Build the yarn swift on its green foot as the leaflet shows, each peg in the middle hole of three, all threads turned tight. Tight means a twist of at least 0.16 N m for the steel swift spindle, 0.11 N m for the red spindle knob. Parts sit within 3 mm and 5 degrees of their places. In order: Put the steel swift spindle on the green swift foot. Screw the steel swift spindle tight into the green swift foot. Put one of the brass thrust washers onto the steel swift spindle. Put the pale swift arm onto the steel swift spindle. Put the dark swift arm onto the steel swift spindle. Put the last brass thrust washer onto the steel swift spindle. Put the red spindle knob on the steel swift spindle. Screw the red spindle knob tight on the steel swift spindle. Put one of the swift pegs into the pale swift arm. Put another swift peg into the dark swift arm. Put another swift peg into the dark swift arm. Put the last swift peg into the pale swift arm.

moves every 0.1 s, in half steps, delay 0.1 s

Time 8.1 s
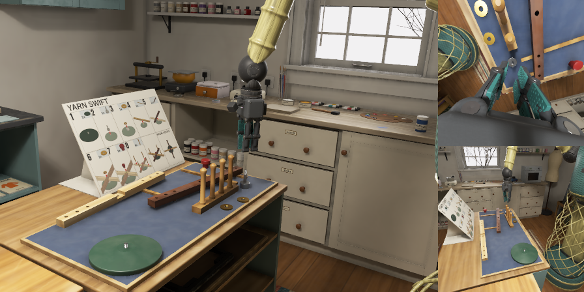C516 R522588565500600500459500591022e565421560

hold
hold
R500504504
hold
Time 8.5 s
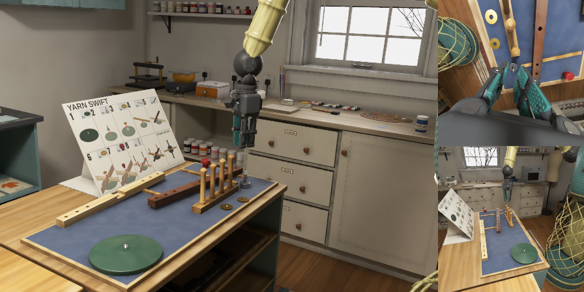C516 R520585562500600500452500588022e565419559

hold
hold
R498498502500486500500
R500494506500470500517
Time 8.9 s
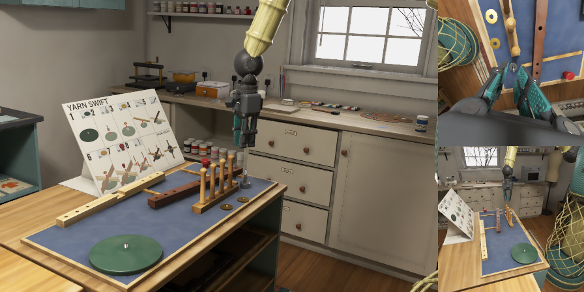C516 R520585562500600500452500588022e565419559

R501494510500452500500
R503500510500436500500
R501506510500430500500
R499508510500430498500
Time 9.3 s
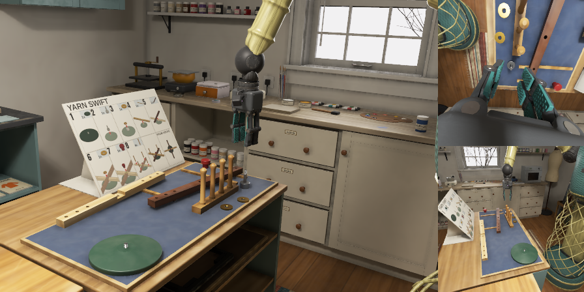C516 R521583563500600500424500565039e571420565

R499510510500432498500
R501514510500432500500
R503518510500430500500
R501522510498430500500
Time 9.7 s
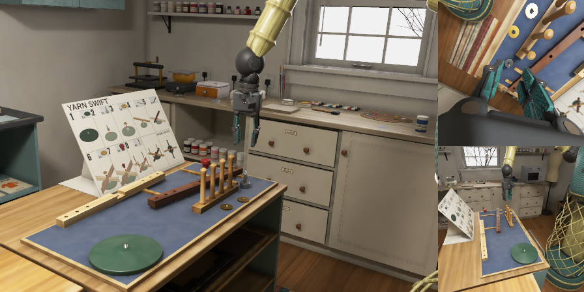C516 R522585565500600501402500517039e577425575

R501528510500430500500e538522544
R499536510500432500500e528524538
R501548510500436500500
R500556508500442500500
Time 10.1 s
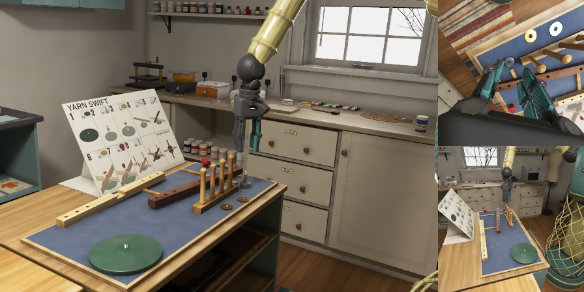C516 R522590567500600500407500464039e582433585

R500554506500462500500
R498544504500482502500
R498526502
R498512500
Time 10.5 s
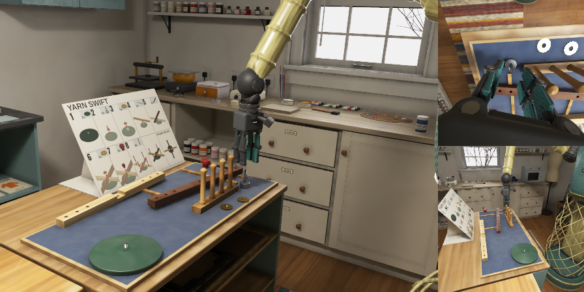C516 R523601568500600500422500438039e579442589

R496504500500500500500
R498504502
hold
hold
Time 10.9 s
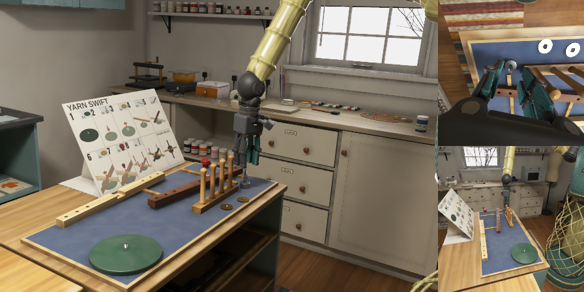C516 R523602568500600500422500437039e578443589

R496516502
R496532502
R498546502e486512495
R498552502
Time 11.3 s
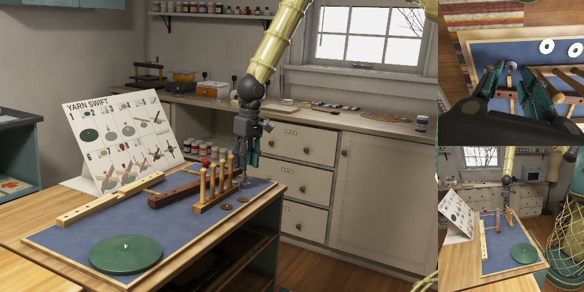C516 R523605568500600500422500437039e576445588

R498554502
R496552502
R496544502
R498532502
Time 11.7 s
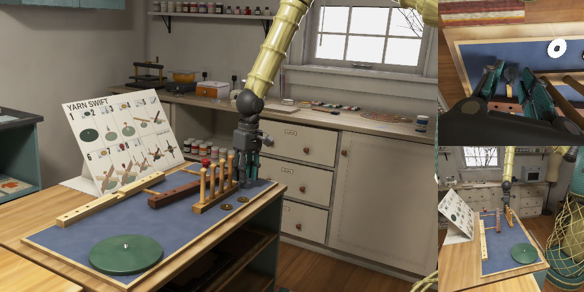C516 R523617568500600500422500437039e570453588

R498516502
hold
hold
R496504502500500500482
